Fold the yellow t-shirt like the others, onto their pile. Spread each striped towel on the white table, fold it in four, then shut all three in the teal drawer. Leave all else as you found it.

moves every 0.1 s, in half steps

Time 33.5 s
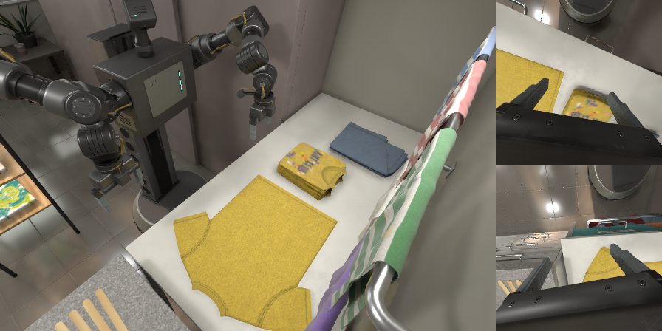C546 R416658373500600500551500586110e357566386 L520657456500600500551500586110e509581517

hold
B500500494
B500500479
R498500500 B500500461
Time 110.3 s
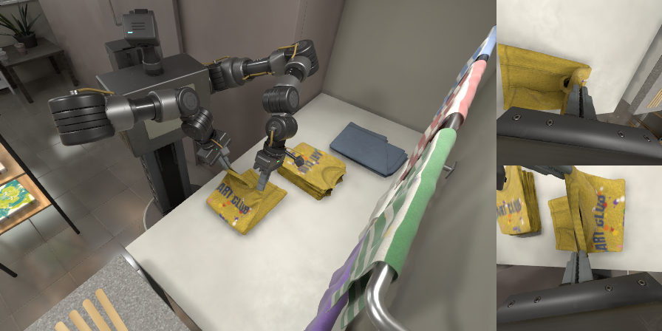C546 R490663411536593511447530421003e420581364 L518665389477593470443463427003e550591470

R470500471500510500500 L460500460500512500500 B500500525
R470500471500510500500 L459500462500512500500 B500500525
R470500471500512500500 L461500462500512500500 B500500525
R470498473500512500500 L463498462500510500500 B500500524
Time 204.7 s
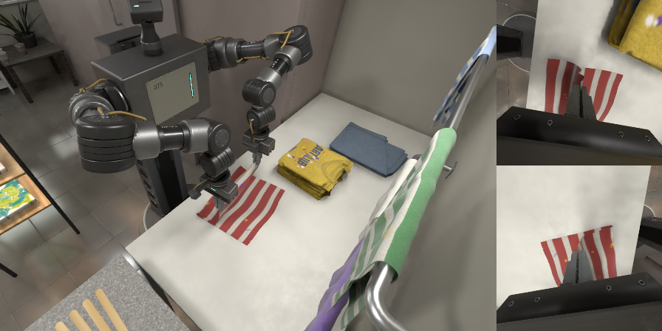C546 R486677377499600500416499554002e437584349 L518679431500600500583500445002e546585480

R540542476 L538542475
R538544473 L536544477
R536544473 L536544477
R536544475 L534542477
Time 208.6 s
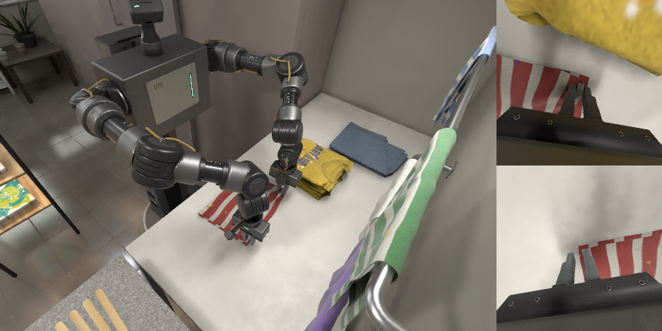C546 R511699361500600500416500554020e454603357 L543699414500600500584500445014e544603470

R512462498e504472511 L515462482
R501446508500500500508e495456505 L502444488498500498514
R487434520 L491432495
R485440522 L490440499
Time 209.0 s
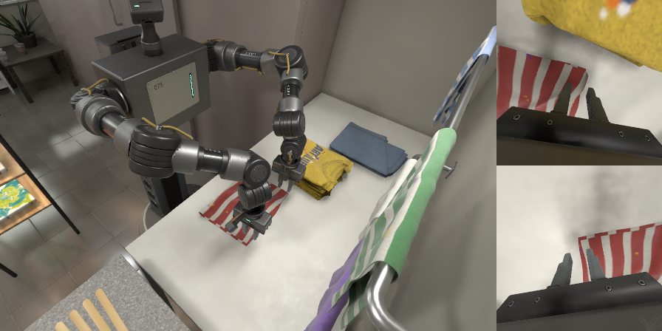C546 R511689362500600500416500554028e454596359 L544689412501600499583499445028e542597469

R490464513 L494466499
R497490504500500500500 L498490502
hold
hold
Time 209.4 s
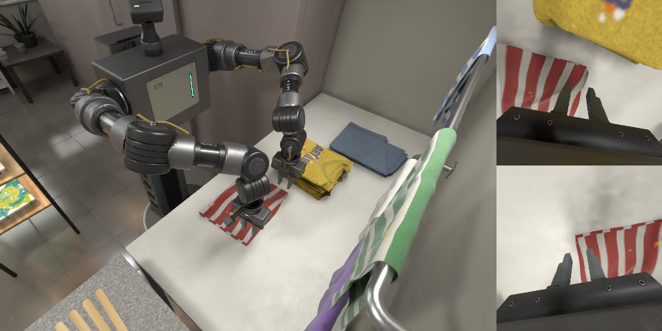C546 R510686363500600500416500554028e452593358 L543686412500600500584499445028e542594470

R496498512500494500500 L500496500500506500500
R490494525498486498503 L500494500500514500503
R486490538496478497500 L502490498500526500500
R483490548496472497505 L504490499500532500504e490480497
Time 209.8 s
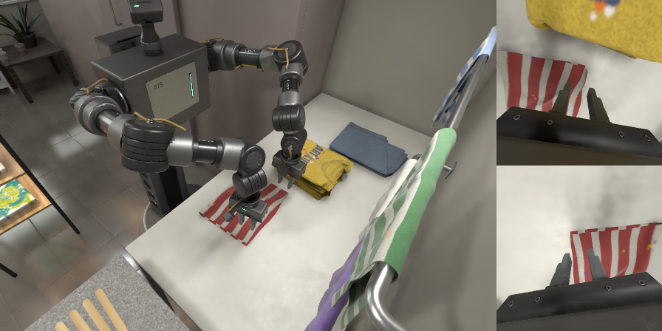C546 R508685368501600499411502545033e452592358 L543685411500600499577499436032e542593470

R484488554496468497500 L504488499500536500500
R485488556496466497500 L502490500500538500500
R485490556496466499500 L502492500500538500500
R487494557496466499503 L502494500500538500503
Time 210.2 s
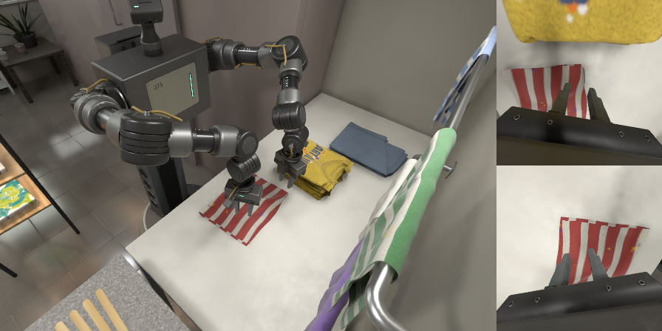C546 R505683379503600496403504524036e451588359 L544683411500600500558500419035e540589469

R489494557496466497500 L504496501500536500500
R491496557496466497500 L502494500500536500500
R492496555496466497500e515484522 L502496500500538500500
R494498556496466499503e518484527 L502496500500538500503
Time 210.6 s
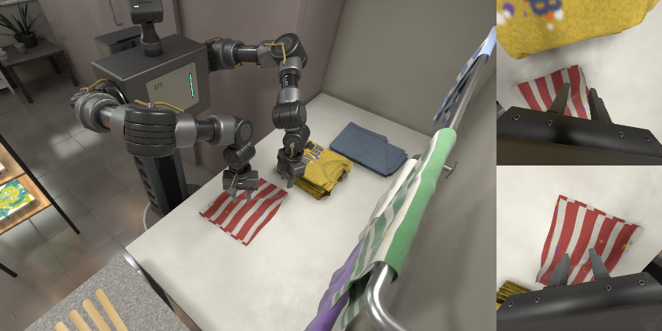C546 R503682390506600494400506501039e454585362 L545682411500600500536500407038e539587469

R496498556496466499500e520486529 L502500502500536500500
R498500556496466501500 L502502502500536500500
R500502557496466501500 L499502504498538500500
R502502557495466503503 L499502504498538500503
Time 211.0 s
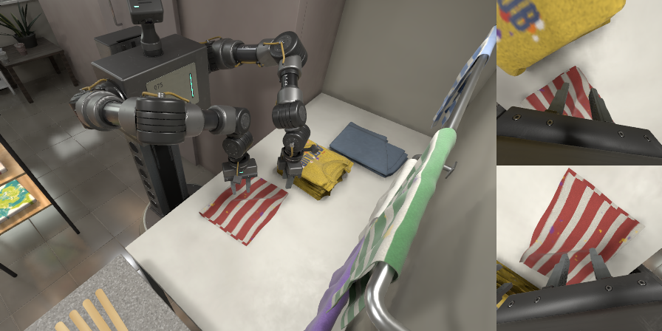C546 R503683401507600493403505478042e458583369 L545683412500600499511499401041e539586469

R503504559496468501500 L499504506498536500500
R503504559494468501500 L499506506498536500500e511506510
R503506559493466503500 L499508504498536502500
R505508559493466503503 L499510506498536502503
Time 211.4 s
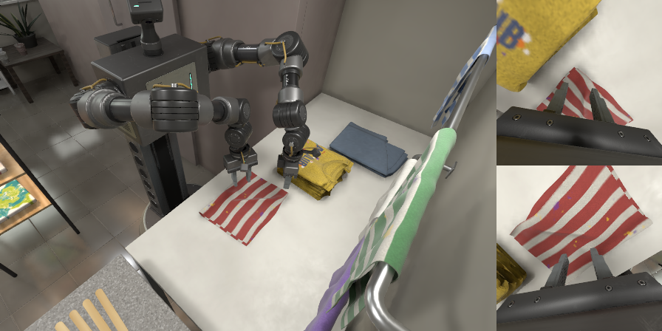C546 R503683412507599490410502456045e464583378 L545684413499600498487498401044e540586471

R507510560495466503500 L499512506498536500500e509508507
R509512560496466501500 L497514508496538499500e513514508
R509512560496466501500 L495516505498538500500e513514510
R510514558494466501500 L497518506498536502503e507508505
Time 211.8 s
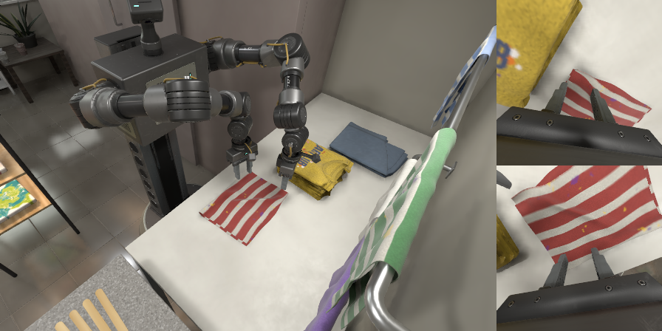C546 R505686424508599489422499437045e470583388 L544687414498600497462496408047e542588472

R512516556493466503500 L497518506498536502500e504506503
R512518554493468503503 L497520506498536500500e507512505
R512524554496474501500 L495526505498530500500
R513532550498480500500 L495530503498522500500e510526501
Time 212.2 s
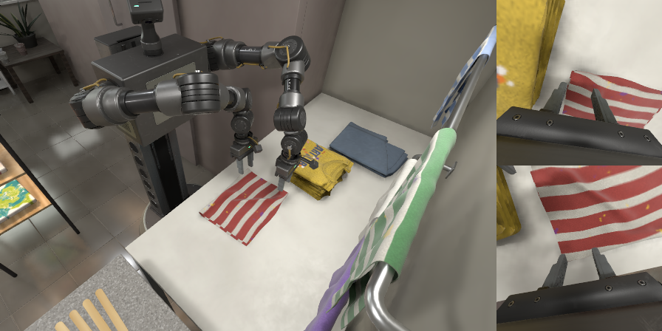C546 R507690435509599486436495423048e475586400 L543691415497600496443495418047e543590473

R510540540498488500500 L498534502498512500500e512534502
R508540529e519548519 L498532502e510534501
R506526517e512540504 L498522502
L498508500500500500500
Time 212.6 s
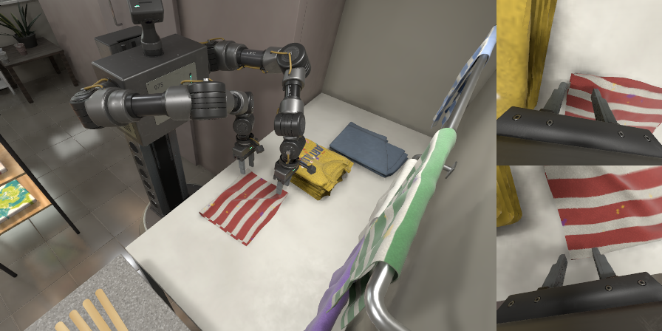C546 R509696440509599486439495421048e478593405 L543697415497600495440495420047e545596473

hold
L498498500
hold
R500502500 L502502500
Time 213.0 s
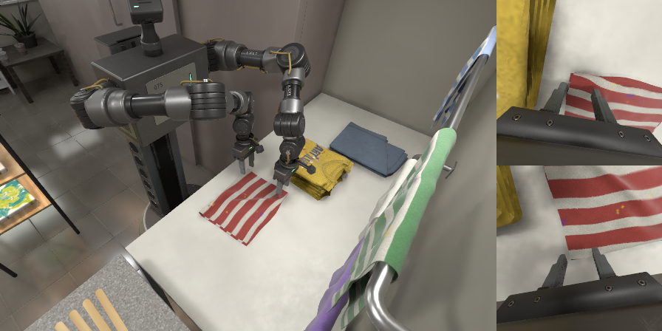C546 R509696440510599486439495421048e478594405 L543696415497600495440495420047e545596473

R502506498 L500508500
R504512499502500500500 L498514500502500500500
R506518499e503520492 L498518502
R505522497e505534491 L500520502
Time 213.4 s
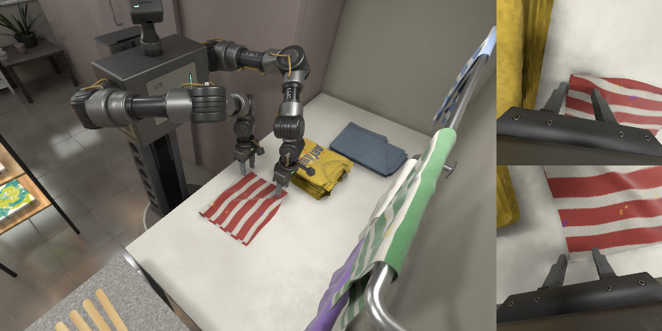C546 R509699440509599487439495421048e479596404 L543699415497600496440495420047e545598472

R504524499e505538491 L500524500
R502522500 L500522500
R500518500500500498500 L500518500
R500512500 L500510500500500498500
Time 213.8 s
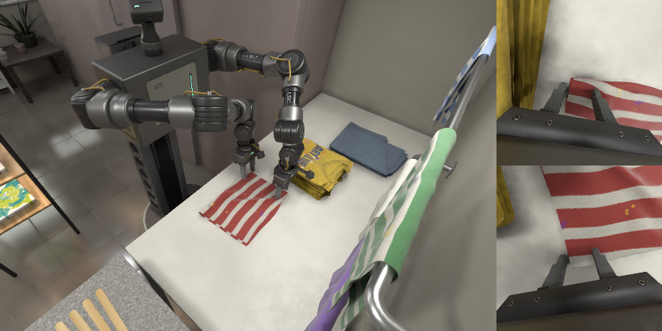C546 R510703440510599487439496421048e479602403 L543703416497600496440495420047e545601472

hold
hold
hold
hold
hold
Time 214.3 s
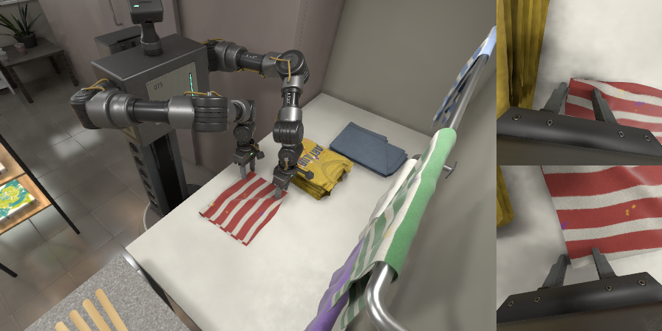C546 R510703440510599487439496421048e479602403 L543703415498600496440496420047e545601471

hold
R500502500500500500497 L500500500500500500497
hold
R500502500500500500496 L500502500
R498502498 L498502498500500500497
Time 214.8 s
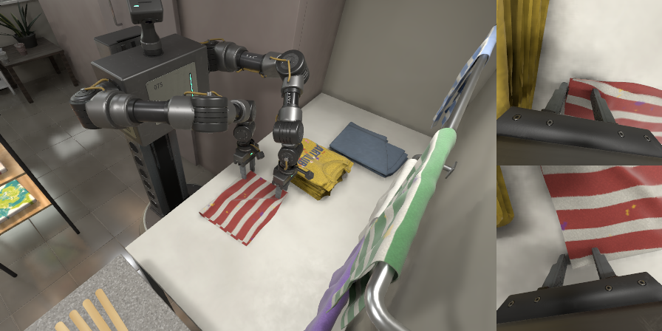C546 R510703440510599487439496421048e479602403 L543703415498600496440496420044e545601471

R497502495 L498502498500500500494
L496502497
R495502493 L497502495500500500496
R495502493500500502491 L497502495
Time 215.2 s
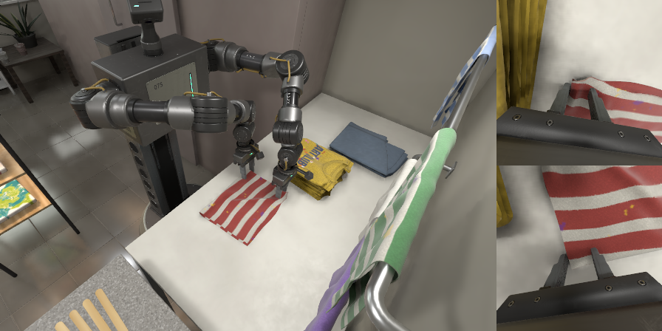C546 R510703439510599487439496421044e479602402 L542703415498600496440495420034e544601471

R495502493500500502487 L497502495500500500496
R497504495 L497502495
R498504498500500500495 L497502495502500500495
R497504495 L497502495
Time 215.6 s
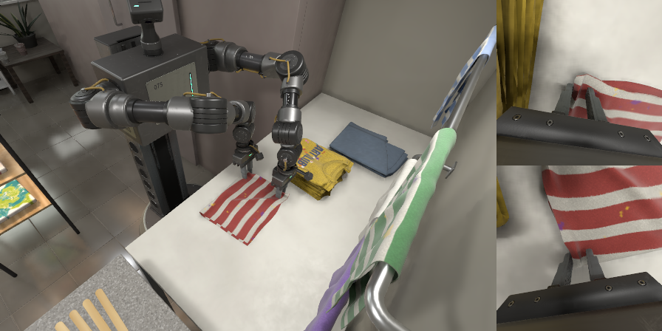C546 R509703438509599487439495421026e479602401 L542703414498600496440496420025e544601470

R497504495500500500496 L497504495500500500496
R497504495 L497504495
R499504496500500500495 L499504496500500500496
R497504495 L497504495
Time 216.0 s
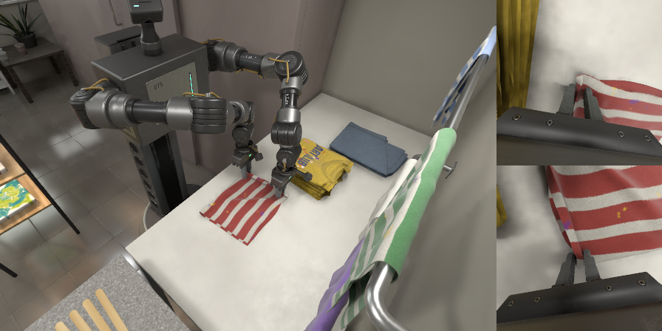C546 R508703437509599487439495421017e479602401 L541703413498600496440495420017e543602469

R497506495500500498496 L497504495500500500496
R497506495 L497504495
R497506495500500500493 L499504496500500500493
R495506493502500500493 L497506493502500500493
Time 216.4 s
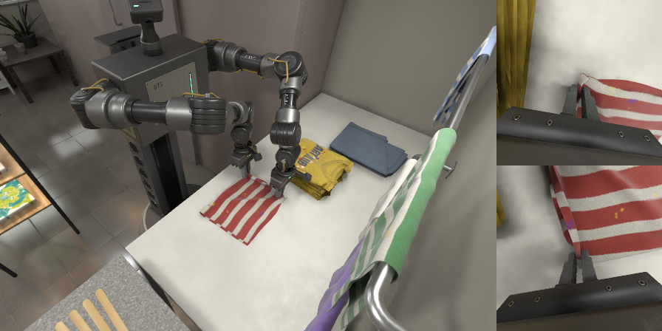C546 R508703436510599486439495421010e479602400 L540703413498600496439495421008e543602469

R495506491502500500495 L495508491
R495506493502500500495
R497506495500500502495
hold
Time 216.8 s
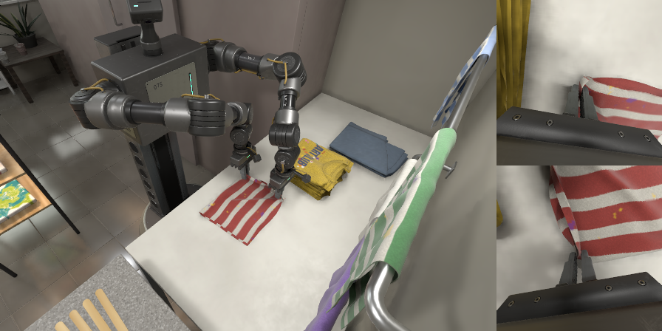C546 R507703435510599487439496421009e478602398 L539703412498600497440496420005e542602468

hold
hold
R498496498 L500496498
R498484498 L500484498
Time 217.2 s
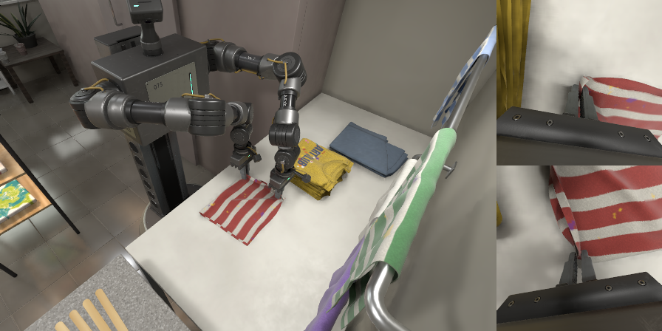C546 R507703435510599487439495421008e478601398 L539703412498600497439496420005e542602468

R496470497 L499468496
R494458497 L497456493
R491452493502498498500 L493450491
R490452488 L490452486502500498500
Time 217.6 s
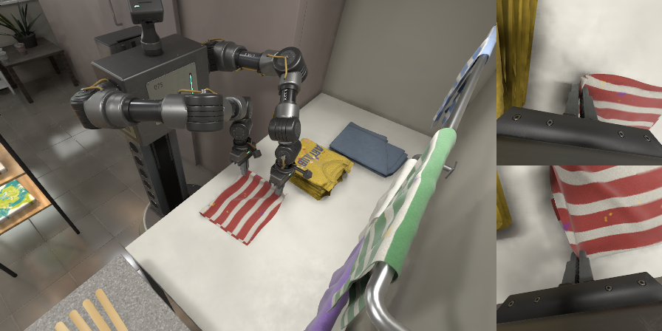C546 R506696434510599487439496421003e477596396 L539696411498600497440496420005e541597468

R485454482504500499500 L487454482
R483456477504500499500 L483456475505500497500
R480458475505500497500 L482458475
R478462472 L478460472503500496500
